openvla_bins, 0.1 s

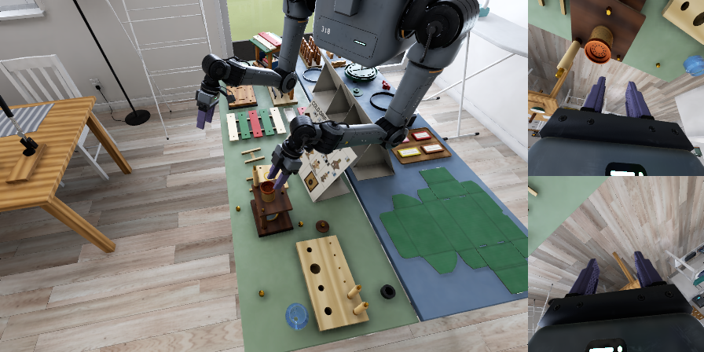R -232 -211 950, -30 77 56, -21 52 -83, 64. L 37 16 829, -36 71 61, 42 70 -58, 38. Base. Camera 974, -3 -62 -78

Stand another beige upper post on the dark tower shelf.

128 128 128 128 128 128 173 142 141 118 127 121 119 102 128 128 128
